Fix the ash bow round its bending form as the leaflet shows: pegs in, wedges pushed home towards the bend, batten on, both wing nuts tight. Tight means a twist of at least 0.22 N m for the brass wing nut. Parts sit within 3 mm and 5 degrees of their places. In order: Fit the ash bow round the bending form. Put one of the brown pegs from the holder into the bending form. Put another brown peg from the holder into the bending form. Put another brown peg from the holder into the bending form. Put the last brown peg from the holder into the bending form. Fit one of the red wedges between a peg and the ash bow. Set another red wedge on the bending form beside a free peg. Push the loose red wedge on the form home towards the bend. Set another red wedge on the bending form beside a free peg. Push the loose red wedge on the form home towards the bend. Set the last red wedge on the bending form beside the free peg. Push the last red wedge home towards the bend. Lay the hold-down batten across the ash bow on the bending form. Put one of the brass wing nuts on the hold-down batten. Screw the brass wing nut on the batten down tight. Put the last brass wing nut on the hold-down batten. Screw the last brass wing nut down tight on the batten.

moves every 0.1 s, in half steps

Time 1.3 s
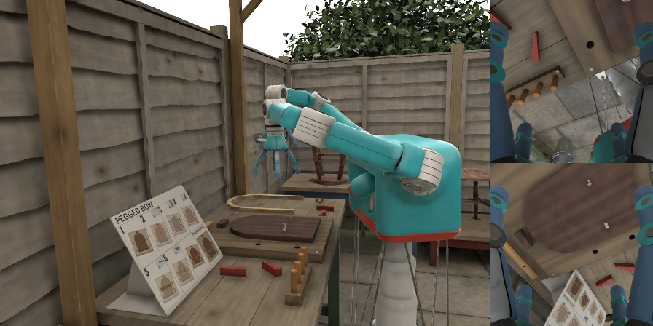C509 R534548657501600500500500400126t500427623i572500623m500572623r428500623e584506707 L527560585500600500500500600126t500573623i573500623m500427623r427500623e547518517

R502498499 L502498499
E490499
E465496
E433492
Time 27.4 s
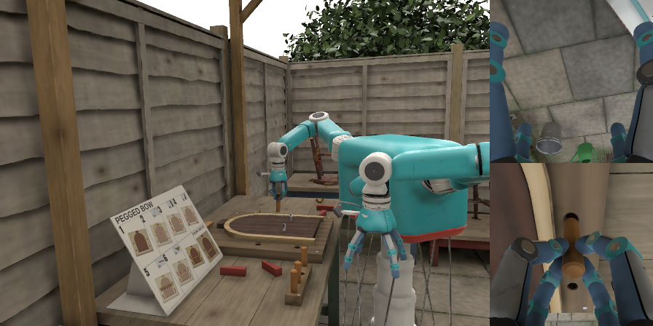C509 R536608683500600500590500545013t500487623i514500622m500514622r488500621e590529724 L573592465500600500474500597126t500573623i573500623m500427623r427500623e641531440

R503512498501500494500
R503524495503500490500
R502526496
R502518499500500497500
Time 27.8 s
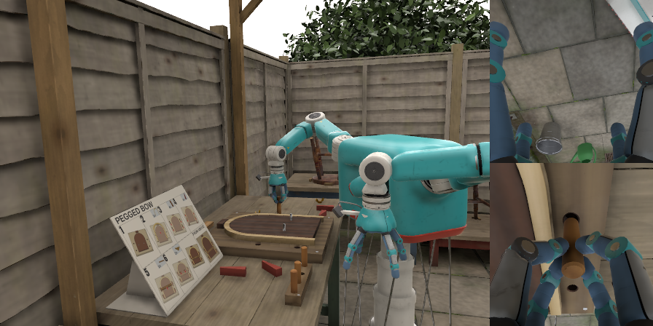C509 R536612682505600501589495545013t500487623i514500622m500514622r488500621e586529723 L573592465500600500474500597126t500573623i573500623m500427623r427500623e641531440

R501516502
R500516500
R500510500i481499490m501479488r517499490
hold
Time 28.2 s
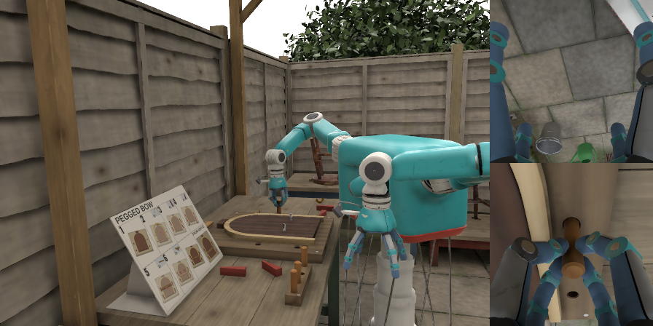C509 R536616682505600501589495545013t500487623i514500622m500514623r488500621e584530723 L573592465500600500474500597126t500573623i573500623m500427623r427500623e641531440

Ri481499490m501479488r517499490
Ri481499489m501479487r517499490
R502500499i482499490m501480488r517499491
R502512499i482499490m501480488r516499491
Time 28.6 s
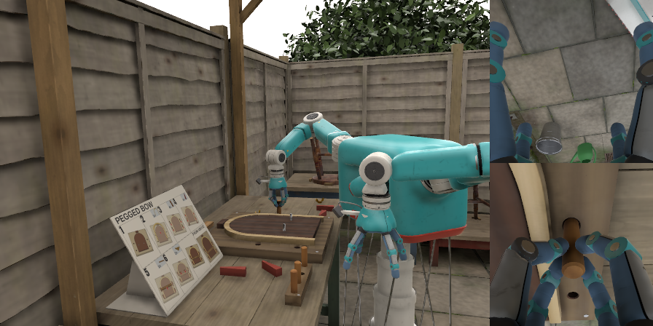C509 R536616682505600501589495545013t500487623i514500623m500514623r488500622e584530723 L573592465500600500474500597126t500573623i573500623m500427623r427500623e641531440

R502526499i482499490m501480488r516499491
R501526502i482499490m501480488r516499490
R503518500i483499490m501480488r516499490
R503508500i483499490m501481489r516499491
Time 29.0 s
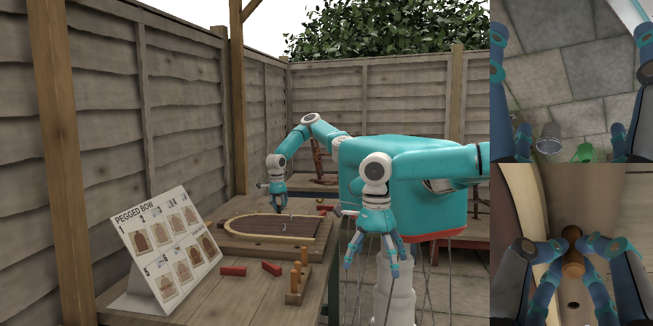C509 R536621682505600501589495545013t500487623i514500622m500514623r488500621e581530722 L573592465500600500474500597126t500573623i573500623m500427623r427500623e641531440

Rt500515491i481499489m501479487r517499490
Rt500517489i477499486m501476484r520499487
Rt500520487i474499483m501473481r524499484
Rt500516490i479499487m501477485r520499487
Rt500506497i492500496m500492496r507500496
Rt500499500i501500500m500501500r499500500
Rt500498500i502500500m500502500r498500500
R503498500t500497500i503500500m500503500r497500500
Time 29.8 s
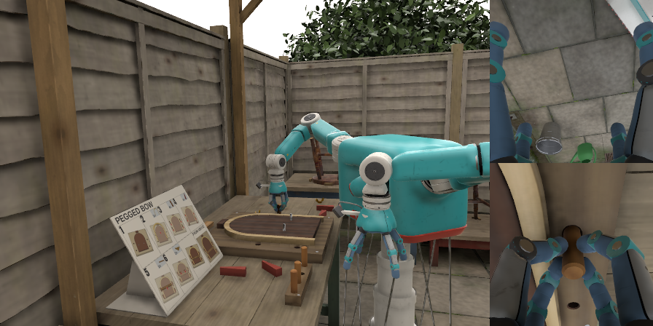C509 R537621682505600501589495545016t500486623i516500623m500516623r486500622e581531722 L573592465500600500474500597126t500573623i573500623m500427623r427500623e641531440

R503474500t500496500i504500500m500504500r496500500
R502448493t500487500i512500500m500511500r487500501
R503444459i510500500
R505456419t500492500r491500501
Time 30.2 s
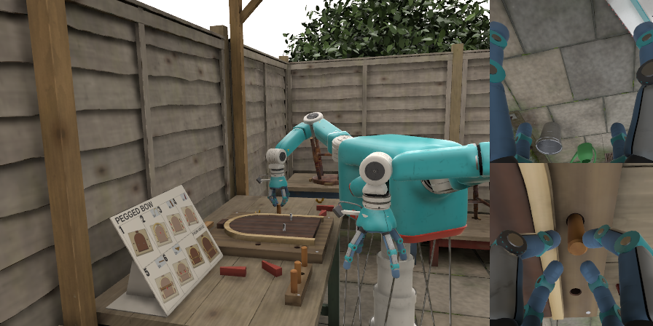C509 R537613679505600501589495545035t500475623i525500623m500523623r477500622e583530722 L573592466500600500474500597126t500573623i573500623m500427623r427500623e641531440

R508472394
R509484386501500502500i501500501r498500501e410496467
R510490383e396494452
R508490381498502501500e392490435
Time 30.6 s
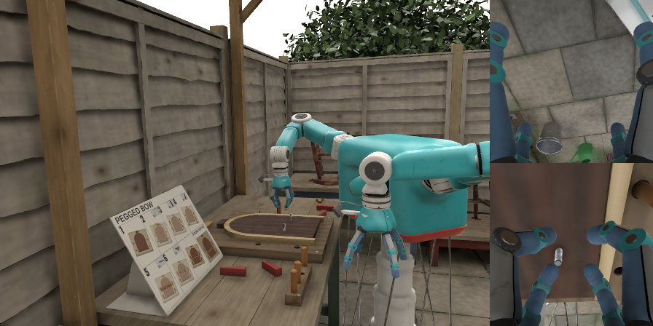C509 R538609655504600502589496545041t500473623i528500623m500527623r473500623e565529715 L573592465500600500474500597126t500573623i573500623m500427623r427500623e641531440

R510494383498502501500
R510492383
R511492382498500501500
R511492382
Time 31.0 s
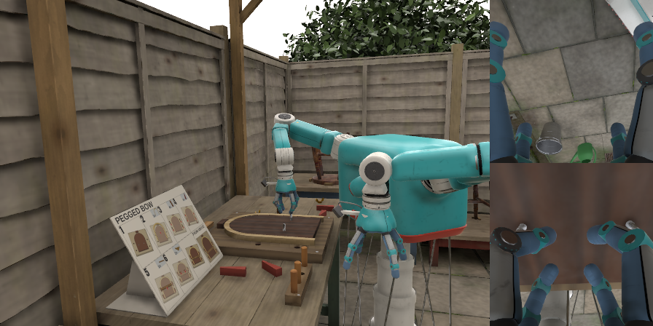C509 R540608630503600501590497544041t500473623i528500623m500527623r472500623e543528696 L573592465500600500474500597126t500573623i573500623m500427623r427500623e641531440

R510492383498500501500
R510492383e440496379
R511492382498500501500e453492376
R511492382
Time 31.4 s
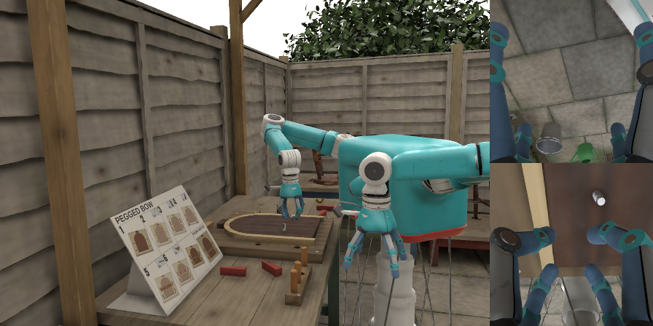C509 R542607605502600501590497544041t500473623i528500623m500527623r472500623e529527671 L573592465500600500474500597126t500573623i573500623m500427623r427500623e641531440

R511492382498500501500
R510492383
R511494385498500501500
R511494385
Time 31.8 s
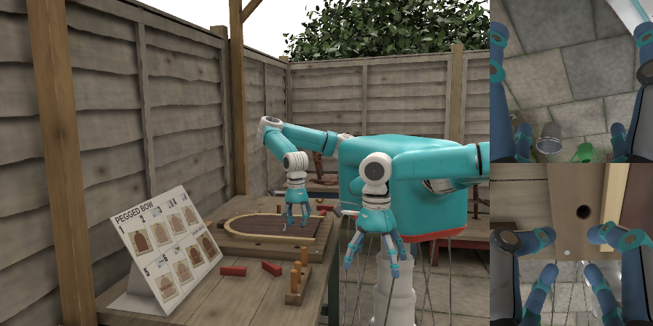C509 R544606579502600501590498544041t500473623i528500623m500527623r472500623e526529645 L573592465500600500474500597126t500573623i573500623m500427623r427500623e641531440

R510496383497500502500
R509500386
R509510399
R508520417
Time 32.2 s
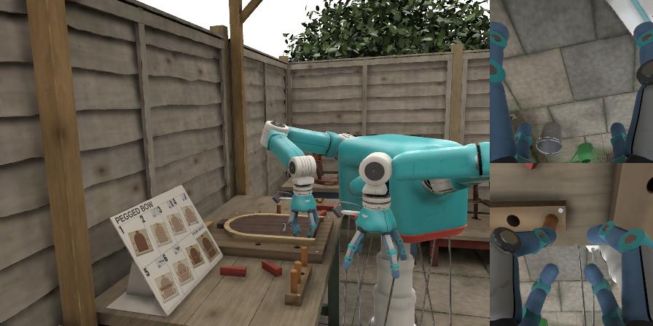C509 R545607555501600500590499544041t500473623i528500623m500527623r472500623e529533623 L573592465500600500474500597126t500573623i573500623m500427623r427500623e641531440

R506516452
hold
hold
hold
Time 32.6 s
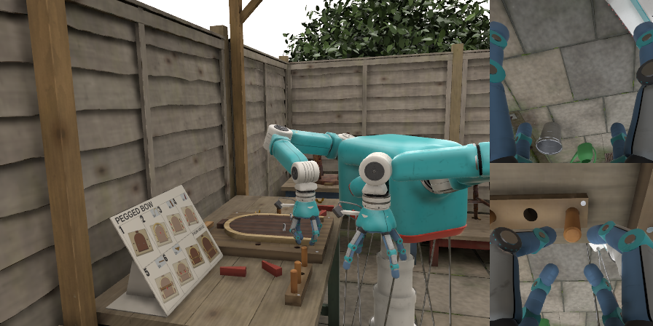C509 R546609549501600500590500544041t500473623i528500623m500527623r472500623e531535617 L573592465500600500474500597126t500573623i573500623m500427623r427500623e641531440

hold
hold
hold
R501498502501500502500
hold
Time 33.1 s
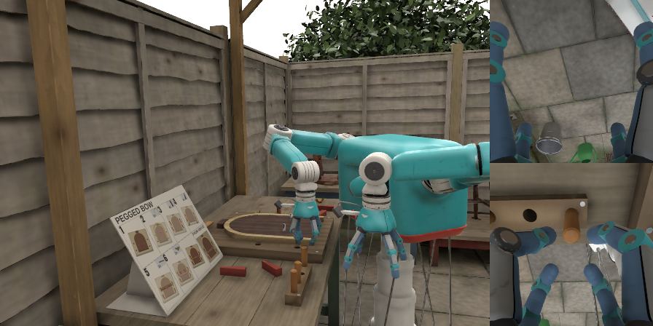C509 R546610549500600500590500544041t500473623i528500623m500527623r472500623e531535617 L573592465500600500474500597126t500573623i573500623m500427623r427500623e641531440

hold
R498512501
R495528504
R495534504
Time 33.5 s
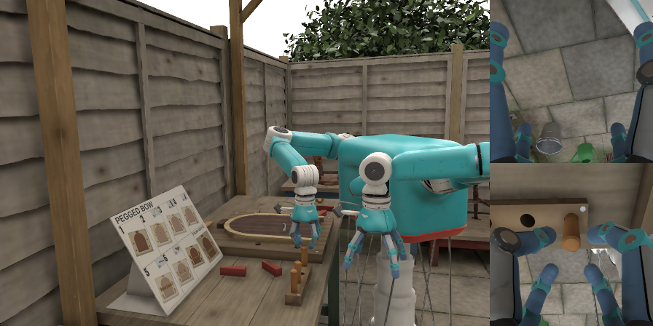C509 R545614550500600500590500544041t500473623i528500623m500527623r472500623e531537617 L573592465500600500474500597126t500573623i573500623m500427623r427500623e641531440

R498530501
R502526499
R503524500
R501518502
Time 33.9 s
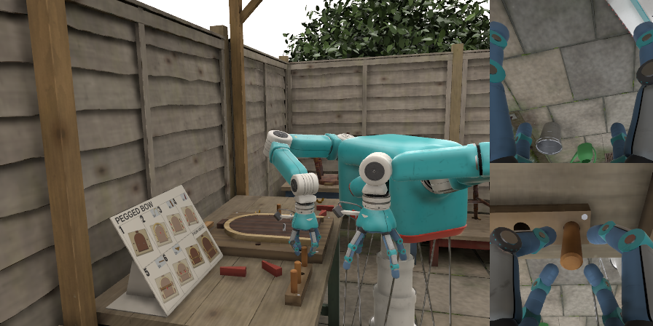C509 R545620550500600500590500544041t500473623i528500623m500527623r472500623e531541616 L573592465500600500474500597126t500573623i573500623m500427623r427500623e641531440

R501510502
R500502500
hold
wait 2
Rt500508501i491500500m500493501r509500500
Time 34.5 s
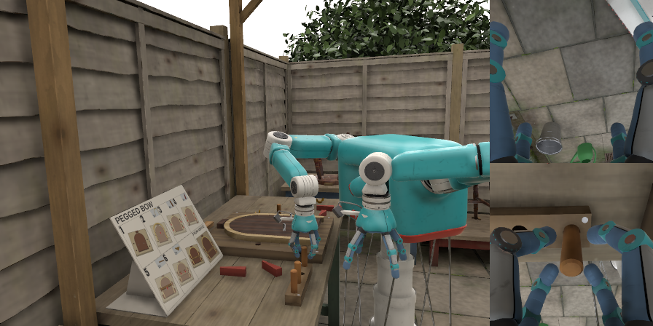C509 R545621550500600500590500544041t500473623i528500623m500527623r472500623e531542616 L573592465500600500474500597126t500573623i573500623m500427623r427500623e641531440

R503498500500498500500t500511501i487500500m500489501r513500500
R501498502500500500500t500512500i487500500m500489500r513500500
Rt500505498i493500497m500493497r507500497
Rt500516492i478500488m500478488r522500488
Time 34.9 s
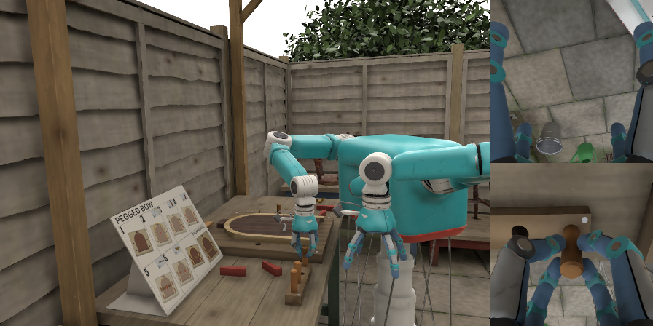C509 R545621550500600500590500544019t500484623i516500623m500517623r485500623e530542616 L573592465500600500474500597126t500573623i573500623m500427623r427500623e641531440

Rt500505498i493500497m500494498r507500497
Rt500515492i477500487m500479489r523500487
R502492499t500525482i464500471m500466473r535500471
R502472499t500530476i460500461m500462463r540500461
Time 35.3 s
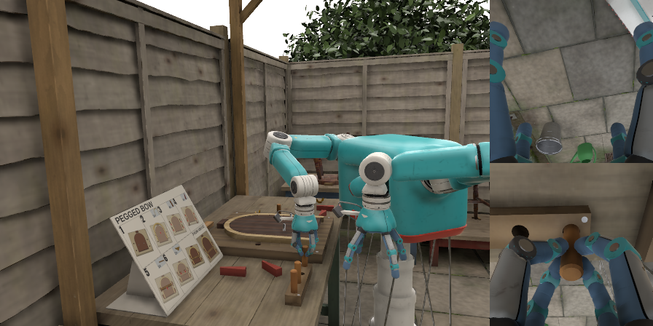C509 R545620550500600500590500544012t500487622i513500622m500513621r487500622e531542616 L573592465500600500474500597126t500573623i573500623m500427623r427500623e641531440

R503450500t500529477i461500463m500463465r539500463
R503434500e505454506
R503426500t500528478e505454509
R501428502m500463466e505460509
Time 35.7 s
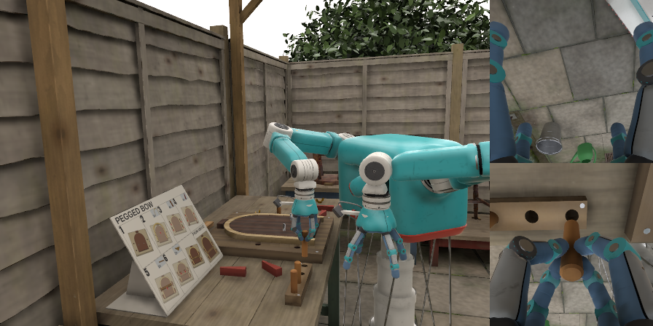C509 R545606550500600500590500544012t500487622i513500622m500513621r488500622e531534617 L573592465500600500474500597126t500573623i573500623m500427623r427500623e641531440

R502440503
R501464502
hold
hold
hold
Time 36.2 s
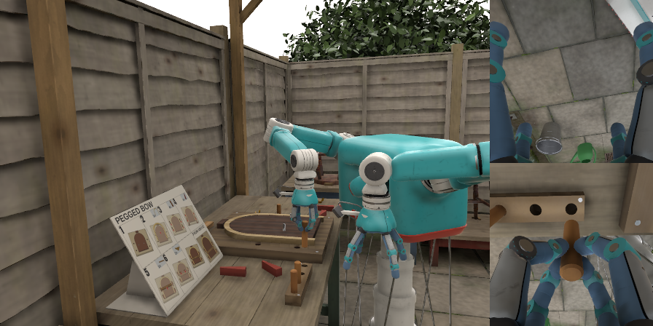C509 R545600550500600500590500544012t500487622i513500622m500513621r488500622e532529619 L573592465500600500474500597126t500573623i573500623m500427623r427500623e641531440

hold
B500500499
B499500493
B497500481
B496500466
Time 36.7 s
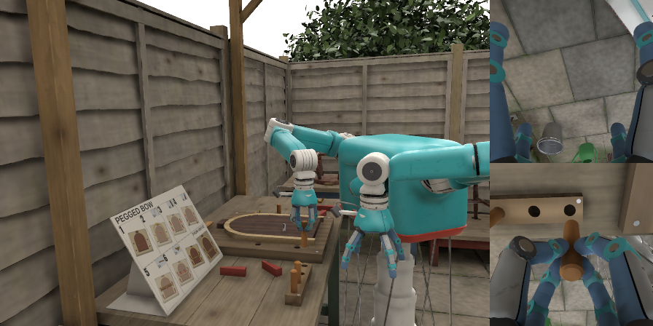C509 R544600551500600500591500542012t500487622i513500622m500513621r488500622e533529620 L571592466500600500476500597126t500573623i573500623m500427623r427500623e638531440

L503496503 B494499453
R500496503 B492498443
R499498501 B491497433
L499498501 B491495425
